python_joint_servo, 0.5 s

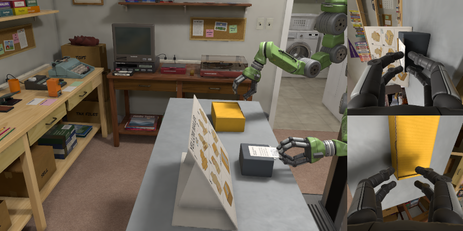R joints -25 -20 74 65 31 -115 55, 535 -20 1019, 42 5 -91, 90 10 42, 43, tips 18 -29 147, 18 30 147, -18 29 146, -18 -29 147. L joints 69 -28 41 73 103 -83 -66, 436 469 955, 98 -3 -20, -20 1 -98, 8, tips 19 13 145, 18 -11 144, -18 -12 144, -18 11 144. Torso joints 777. Base. Camera 759 1456 1522, 8 -91 -40, -100 -9 1
right.servo_j([-0.440, -0.352, 1.285, 1.131, 0.534, -2.015, 0.956])
right.gripper.move(0.043)
right.move_thumb(0.018, -0.029, 0.147)
right.move_index(0.018, 0.030, 0.147)
right.move_middle(-0.018, 0.029, 0.146)
right.move_ring(-0.018, -0.029, 0.147)
left.servo_j([1.199, -0.483, 0.720, 1.274, 1.801, -1.456, -1.146])
left.gripper.move(0.008)
left.move_thumb(0.019, 0.013, 0.145)
left.move_index(0.018, -0.011, 0.144)
left.move_middle(-0.018, -0.012, 0.144)
left.move_ring(-0.018, 0.011, 0.144)
torso.move(0.777)
base.move(0.000, 0.000, 0.000)

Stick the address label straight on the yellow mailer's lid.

right.move_thumb(0.018, -0.028, 0.147)
right.move_index(0.018, 0.029, 0.147)
left.servo_j([1.173, -0.473, 0.717, 1.269, 1.785, -1.423, -1.150])
left.gripper.move(0.007)
left.move_thumb(0.019, 0.011, 0.146)
left.move_index(0.018, -0.010, 0.146)
left.move_middle(-0.018, -0.010, 0.146)
left.move_ring(-0.018, 0.010, 0.146)
